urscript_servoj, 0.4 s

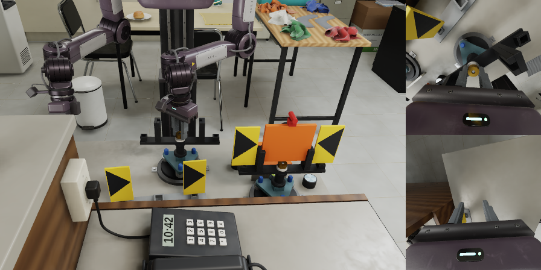R joints -20 -2 30 111 -49 -66 -68, 376 -340 171, 34 0 -94, -94 1 -34, 44. L joints 3 2 -56 91 70 -94 124, 334 2 154, 0 0 -100, -67 -74 0, 25. Torso joints 931. Base. Camera 1193 -2 764, -81 7 -58, 7 100 3
servoj([-0.3543, -0.0318, 0.5230, 1.9318, -0.8479, -1.1520, -1.1931]) # right
rq_move(154) # right
servoj([0.0517, 0.0361, -0.9690, 1.5924, 1.2139, -1.6363, 2.1603]) # left
rq_move(198) # left
set_torso([0.931])
set_base([0.000, 0.000, 0.0000])

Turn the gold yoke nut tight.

servoj([0.0001, 0.0659, -0.9115, 1.6527, 0.9069, -1.6240, 1.7361]) # left
rq_move(255) # left
set_base([0.000, 0.000, -0.0002])
